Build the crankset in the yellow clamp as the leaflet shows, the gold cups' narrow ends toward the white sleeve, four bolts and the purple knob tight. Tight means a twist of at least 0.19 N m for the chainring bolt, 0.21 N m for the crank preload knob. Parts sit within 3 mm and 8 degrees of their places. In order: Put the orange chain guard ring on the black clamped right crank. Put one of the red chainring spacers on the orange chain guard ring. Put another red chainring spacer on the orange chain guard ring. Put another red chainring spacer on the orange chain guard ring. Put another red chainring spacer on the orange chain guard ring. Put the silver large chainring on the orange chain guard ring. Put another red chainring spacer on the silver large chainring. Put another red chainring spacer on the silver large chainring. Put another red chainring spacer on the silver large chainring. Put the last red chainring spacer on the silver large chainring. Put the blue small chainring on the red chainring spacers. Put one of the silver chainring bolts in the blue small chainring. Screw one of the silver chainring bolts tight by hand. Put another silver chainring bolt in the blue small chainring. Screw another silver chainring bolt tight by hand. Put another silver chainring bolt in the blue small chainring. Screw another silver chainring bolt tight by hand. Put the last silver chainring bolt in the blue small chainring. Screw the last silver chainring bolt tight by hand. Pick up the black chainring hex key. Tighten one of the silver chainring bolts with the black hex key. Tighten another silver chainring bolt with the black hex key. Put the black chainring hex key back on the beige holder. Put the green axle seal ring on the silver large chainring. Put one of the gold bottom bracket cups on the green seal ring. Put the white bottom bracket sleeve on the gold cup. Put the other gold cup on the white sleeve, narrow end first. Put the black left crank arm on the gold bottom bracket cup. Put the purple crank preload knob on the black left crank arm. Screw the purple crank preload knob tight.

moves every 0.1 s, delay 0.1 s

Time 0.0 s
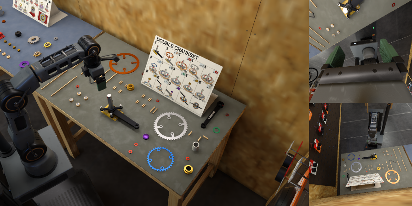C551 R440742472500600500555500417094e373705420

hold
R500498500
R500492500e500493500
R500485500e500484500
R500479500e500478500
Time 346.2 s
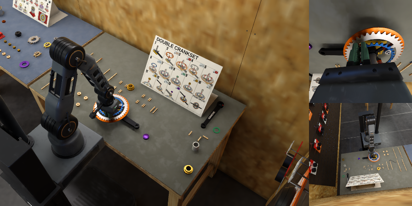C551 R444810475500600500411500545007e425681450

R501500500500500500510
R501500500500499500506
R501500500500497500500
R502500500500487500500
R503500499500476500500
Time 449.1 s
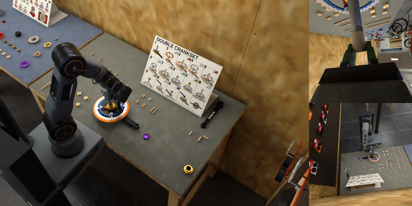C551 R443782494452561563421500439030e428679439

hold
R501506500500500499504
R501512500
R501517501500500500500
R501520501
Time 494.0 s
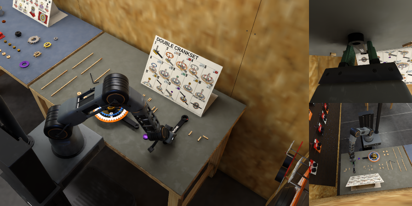C551 R523822453536581546421500561034e467705428

R502468502499501501500
R505464504497500503500
R512470508495500505500
R518482511492500507500
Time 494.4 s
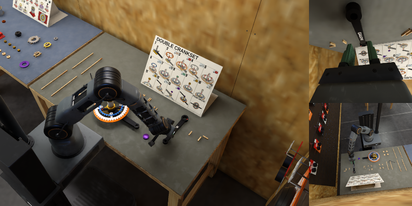C551 R525809454534583544421500561034e461698428

R523495515489500508500
R525503517488500509500
R523508517486500511500
R515510516483500513500
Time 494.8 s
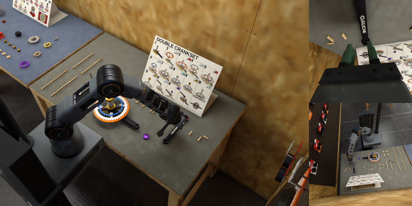C551 R536808462521593529420499561034e464702436

R506512514481501514500
R497515512481501514500
R493517508484501512500
R494517504490501507500
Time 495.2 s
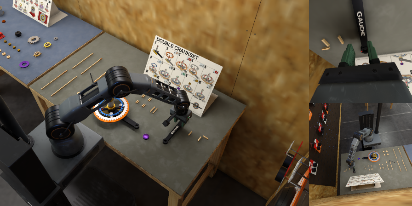C551 R536814467502600503421499561034e469713445

R497514501
R499508500
hold
hold
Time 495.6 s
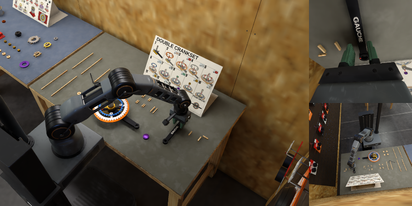C551 R535818468500600500421500562034e471716446

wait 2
R500500501500499500493
R500502502
R500505503
R500506503
R500506502
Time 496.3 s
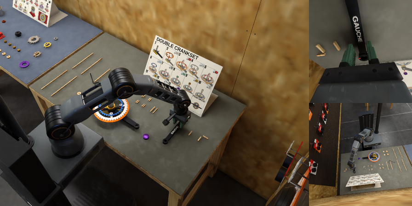C551 R535819469500600500421500561027e471717447

R500505501
R500505501
R500505500500499500500
R500506500
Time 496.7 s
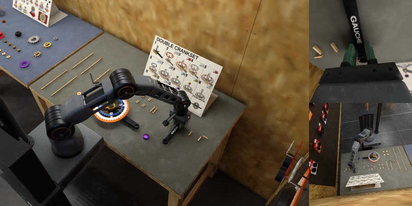C551 R535822469500600500421500561027e472719447

R500506500
R500506500
R500505500
R500505500
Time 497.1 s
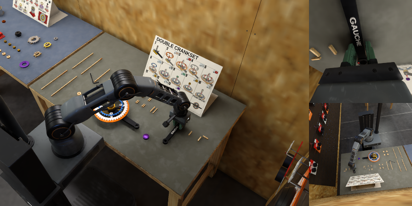C551 R535824469500600500420500560027e472720448

R500505500
R500506500
hold
R500500500
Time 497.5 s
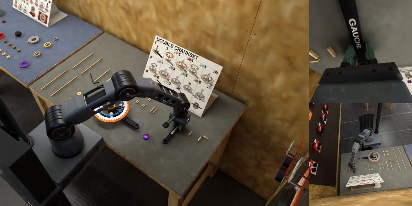C551 R535826469500600500420500560027e473721448

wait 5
R500500500500500500473
hold
hold
hold
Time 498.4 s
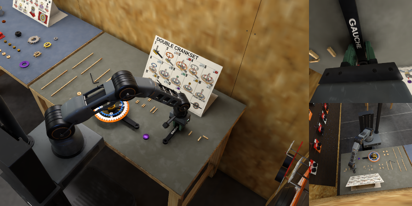C551 R535826469500600500420500560027e473721448

hold
hold
hold
hold
R500490500
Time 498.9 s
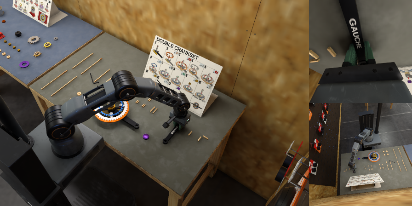C551 R535826469500600500420500560022e473721448

R499477500
R498460501500497500500
R494450501500493500500
R486450504500482500500
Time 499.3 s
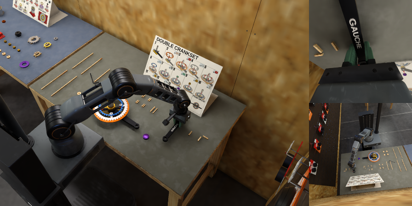C551 R535817469500600500419500559022e470715447

R478457506500471500500
R472468509499463501500
R468478510499459501500
R467487511500456501500
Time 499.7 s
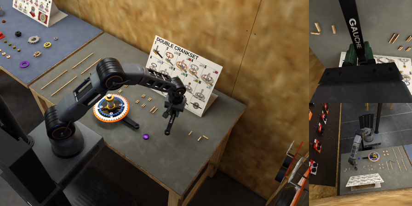C551 R525798472500600500402500518022e458699446

R467491511500456500500
R467494510500456500500
R466495510499456500500
R467495510499456501500
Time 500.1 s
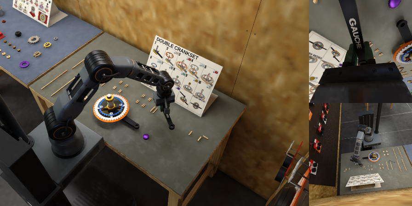C551 R513795476501600500407501462022e451693446

R467494510500456501500
R467494510500456501500
R467494510500456500500
R467495511500456500500
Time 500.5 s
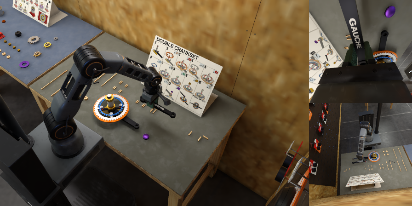C551 R497792481500600500456500410022e440686446

R467495511500456500500
R467494510500456500500
R467494510500456500500
R467494510499456500500
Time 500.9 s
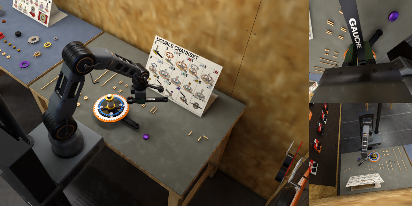C551 R485790485500600500511500401022e434683446

R467495510499456500500
R467495510500456501500
R468494510500456501500
R468494510500456500500
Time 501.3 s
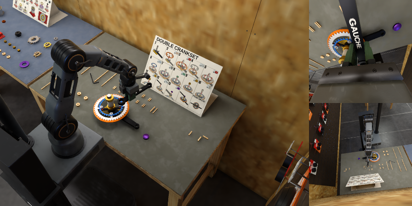C551 R471788489500600500569500428022e426679445

R467495510500456500500
R467495510500456500500
R467494511500456500500
R467494511500456501500
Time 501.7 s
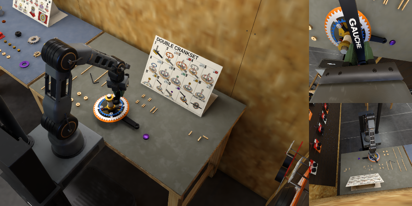C551 R455785493501600500600499492022e417677442

R467494510500456501500
R468494510500457500500
R470495510500459500500
R474499508500464500500
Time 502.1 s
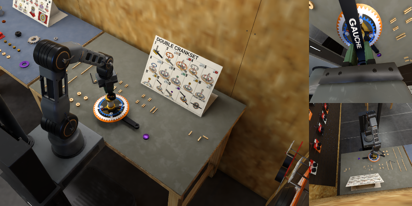C551 R441783498500600500585500553022e412676441

R480503507500472501500
R488508504500484501500
R495512502500493500500
R499509500
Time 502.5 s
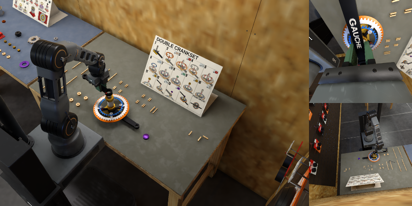C551 R434785500500600500561500579022e412676443

R500503500
R500499500
hold
hold
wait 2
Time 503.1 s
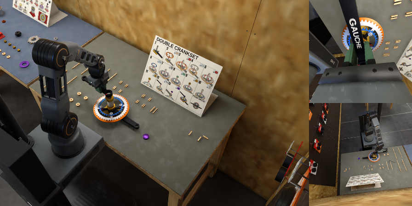C551 R434787500500600500561500579022e412676444

R500501500
R500502501
R500503501
R500503501
R500503500
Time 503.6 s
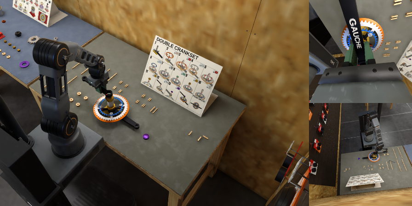C551 R434788500500600500561500579022e412677444

R500502500
hold
R500500501
R499500500
hold
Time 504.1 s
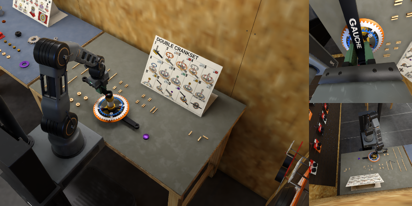C551 R433789501500600500561500579022e413677445

R500500499
hold
R501500499
hold
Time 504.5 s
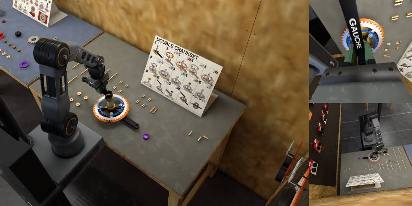C551 R433789500500600500561500579022e413677445

R501500500
R500500501
hold
R500500501
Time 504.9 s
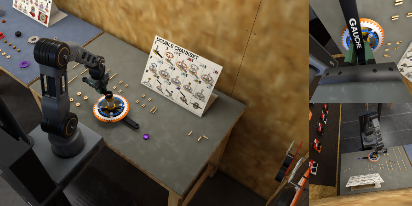C551 R434789500500600500561500579022e413677446

R499500501
R499500500
hold
R500500499
hold
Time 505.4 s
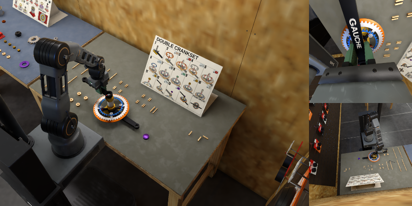C551 R433789500501600500561500579022e413677446

R501500500
hold
R500500501
R500501501
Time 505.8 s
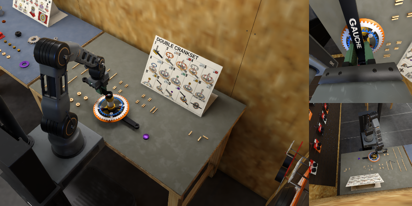C551 R434790500500600500561500579022e413677446

R500502500
hold
hold
hold
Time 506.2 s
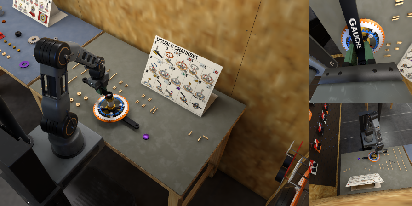C551 R433790500500600500561500579022e413677446

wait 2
R500500500
R500502500500499500500
R500503500
R500503500
R500503500
R500502500
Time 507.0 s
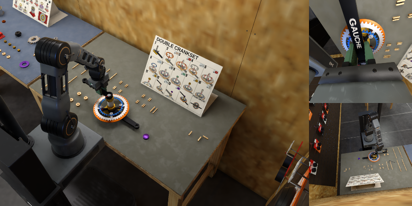C551 R433791500500600500560500580022e413678447

R500502500
R500502500
R500502500
R500499500
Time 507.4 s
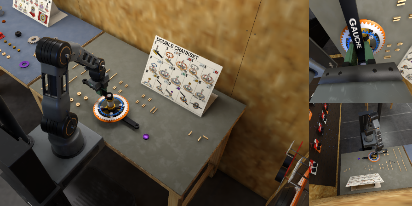C551 R433792500500600500560500580022e414678448

hold
hold
R500500500
hold
hold
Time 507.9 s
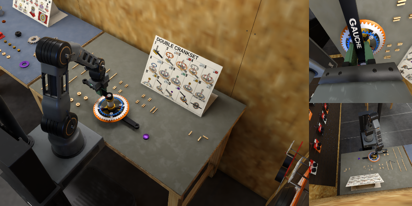C551 R433792500500600500560500580022e414678448

R500500500500500500511
hold
hold
hold
hold
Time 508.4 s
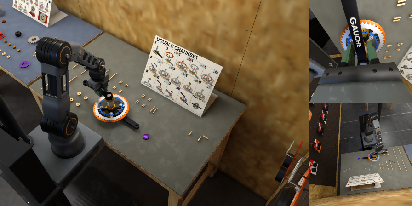C551 R433792500500600499560500580033e414678448

hold
R500491500500500500508
R502482498
R508479493500499500500
R517482486500497500500
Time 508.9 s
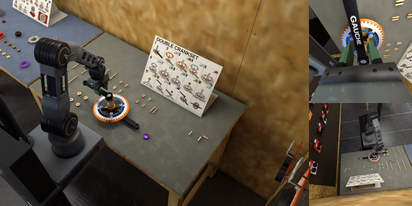C551 R434788500501600500560500580041e412676443

R529489476500495500500
R540497467500493500500
R546504461500492500500
R548508460499492500500
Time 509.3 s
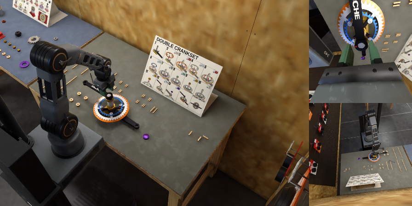C551 R447784489500600500553500585041e414675437

R548510460499492500500
R548511460499492499500
R548512460500491499500
R548513461500491499500
